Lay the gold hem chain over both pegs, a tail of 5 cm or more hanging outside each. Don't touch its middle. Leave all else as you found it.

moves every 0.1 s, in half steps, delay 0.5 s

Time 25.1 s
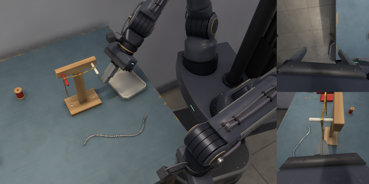C552 R477696413447573457438501578000e548615494 L540694322500600500470500595110e604618364

hold
hold
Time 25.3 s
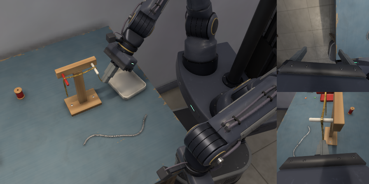C552 R477696413447573458438500578000e548615494 L540694322500600500470500595110e604618364

hold
hold
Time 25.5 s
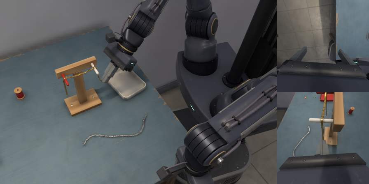C552 R477696413447573457438501578000e548615494 L540694322500600500470500595110e604618364

hold
hold
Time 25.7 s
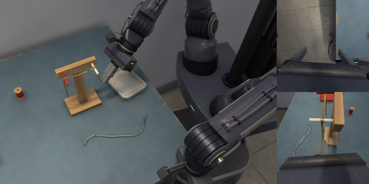C552 R477696413447573457438501578000e548615494 L540694322500600500470500595110e604618364

R506494505
R511486509500500500503
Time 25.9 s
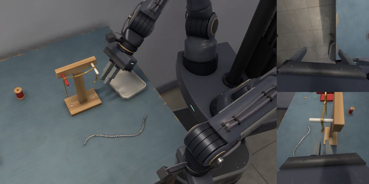C552 R477696413447573457438501578029e548615494 L540694322500600500470500595110e604618364

R520472515
R529460521500500500520
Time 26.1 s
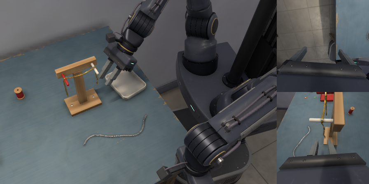C552 R477696413447573457438501578030e548615494 L540694322500600500470500595110e604618364

R540446526
R547438525500500500540
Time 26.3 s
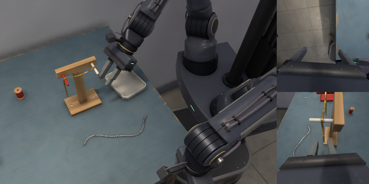C552 R478696414447573457438501578030e548615495 L540694322500600500470500595110e604618364

R551430520
R555428515500500500538
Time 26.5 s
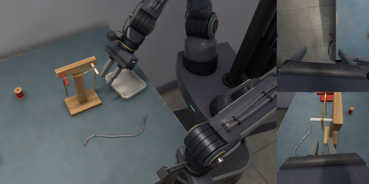C552 R479694415447573457438501578030e550615497 L540694322500600500470500595110e604618364

R549434514
R544442513500500500517
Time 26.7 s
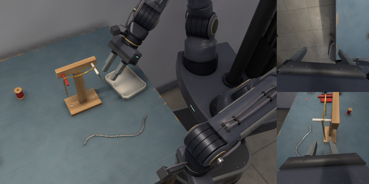C552 R483688417447573457438501578050e553614503 L540694322500600500470500595110e604618364

R531456510
R521474505
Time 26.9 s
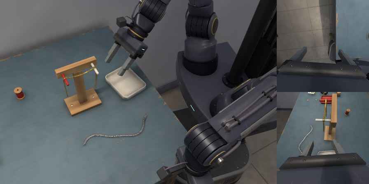C552 R489681419447573457438501578079e558614509 L540694322500600500470500595110e604618364

R510488503
hold
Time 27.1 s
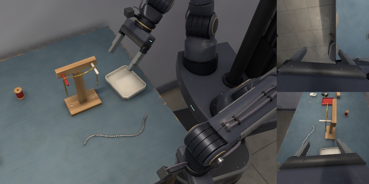C552 R494674421447573457438501578102e561614513 L540694322500600500470500595110e604618364

hold
hold
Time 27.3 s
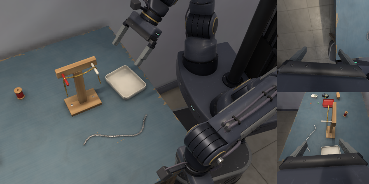C552 R497669422447573457438500578110e563615516 L540694322500600500470500595110e604618364

hold
hold
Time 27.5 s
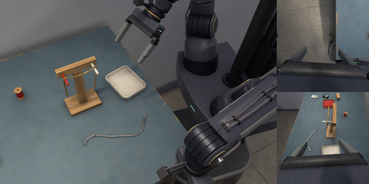C552 R498668422447573457438500578110e563615517 L540694322500600500470500595110e604618364

hold
hold
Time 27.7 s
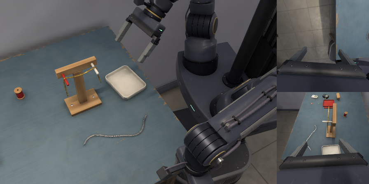C552 R498668422447573457438501578110e563615517 L540694322500600500470500595110e604618364

hold
hold
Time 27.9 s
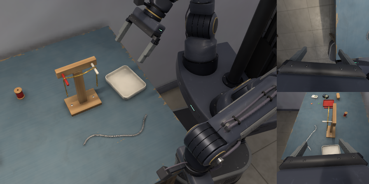C552 R498668422447573457438501578110e563615517 L540694322500600500470500595110e604618364

hold
hold
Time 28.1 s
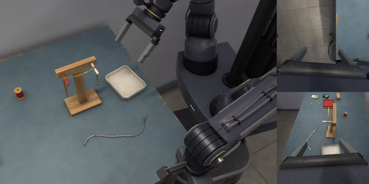C552 R498668422447573457438501578110e563615517 L540694322500600500470500595110e604618364

hold
hold
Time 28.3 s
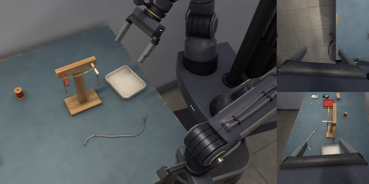C552 R498668422447573457438500578110e563615517 L540694322500600500470500595110e604618364

hold
hold
